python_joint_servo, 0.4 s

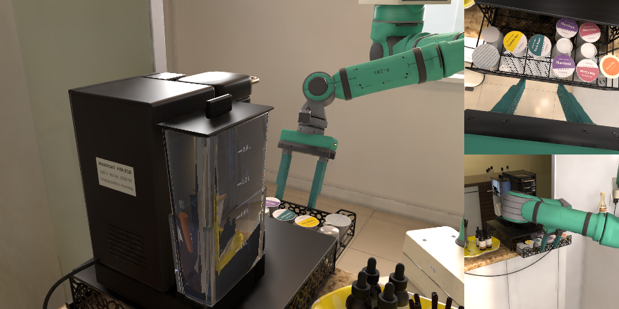R joints -91 100 103 117 111 67 -77, 524 397 45, 29 29 -91, 71 -71 0, 72. Camera 843 1226 490, -19 -92 -35, -98 20 -1
arm.servo_j([-1.594, 1.751, 1.799, 2.039, 1.942, 1.162, -1.347])
arm.gripper.move(0.072)

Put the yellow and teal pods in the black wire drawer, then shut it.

arm.servo_j([-1.533, 1.726, 1.802, 1.859, 1.920, 1.123, -1.235])
